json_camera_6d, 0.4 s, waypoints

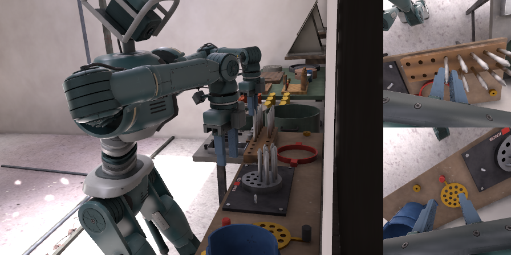R 84 67 894, 9 95 30, 58 -29 76, 44. L 229 -59 1430, 9 95 31, 65 -29 70, 11. Base. Camera 540, -8 -95 -30
{"right": {"position": [0.084, 0.067, 0.894], "rotation": [-0.807, -0.105, 0.581, 0.583, -0.295, 0.757], "gripper": 0.044}, "left": {"position": [0.229, -0.059, 1.430], "rotation": [-0.753, -0.143, 0.642, 0.652, -0.294, 0.699], "gripper": 0.011}, "base": [0.000, 0.000, 0.000]}

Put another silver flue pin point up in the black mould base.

{"right": {"position": [0.084, 0.067, 0.894], "rotation": [-0.807, -0.105, 0.581, 0.583, -0.295, 0.757], "gripper": 0.044}, "left": {"position": [0.231, -0.072, 1.365], "rotation": [-0.722, -0.155, 0.675, 0.687, -0.286, 0.669], "gripper": 0.000}, "base": [0.000, 0.000, 0.000]}
